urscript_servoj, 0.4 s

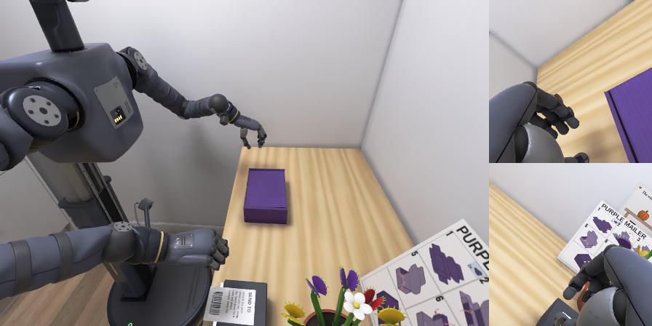R joints 24 90 -69 133 -29 -34 110, 419 -302 169, 39 15 -91, 90 13 41, 9, tips 15 28 123, 16 60 123, 6 44 73, -10 40 65, -21 39 59. L joints 20 39 -34 125 12 -84 50, 504 205 171, 14 1 -99, -99 -8 -14, 30, tips 15 -25 124, 21 -69 126, 4 -70 125, -12 -70 121, -27 -72 109. Torso joints 787. Base. Camera 511 -621 660, -5 82 -57, 100 3 -4
servoj([0.4199, 1.5771, -1.2124, 2.3214, -0.4980, -0.5975, 1.9210]) # right
rq_move(231) # right
set_thumb([0.015, 0.028, 0.123]) # right
set_index([0.016, 0.060, 0.123]) # right
set_middle([0.006, 0.044, 0.073]) # right
set_ring([-0.010, 0.040, 0.065]) # right
set_little([-0.021, 0.039, 0.059]) # right
servoj([0.3457, 0.6859, -0.5896, 2.1755, 0.2078, -1.4593, 0.8708]) # left
rq_move(175) # left
set_thumb([0.015, -0.025, 0.124]) # left
set_index([0.021, -0.069, 0.126]) # left
set_middle([0.004, -0.070, 0.125]) # left
set_ring([-0.012, -0.070, 0.121]) # left
set_little([-0.027, -0.072, 0.109]) # left
set_torso([0.787])
set_base([0.000, 0.000, 0.0000])

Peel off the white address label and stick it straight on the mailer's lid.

servoj([0.3521, 1.6476, -1.3043, 2.3187, -0.9277, -0.6861, 2.2541]) # right
rq_move(223) # right
set_thumb([0.015, 0.026, 0.125]) # right
set_index([0.015, 0.067, 0.126]) # right
set_middle([0.006, 0.044, 0.074]) # right
set_ring([-0.010, 0.040, 0.066]) # right
set_little([-0.021, 0.039, 0.060]) # right
set_thumb([0.015, -0.024, 0.125]) # left
set_ring([-0.012, -0.069, 0.122]) # left
set_base([0.000, 0.000, -0.0003])
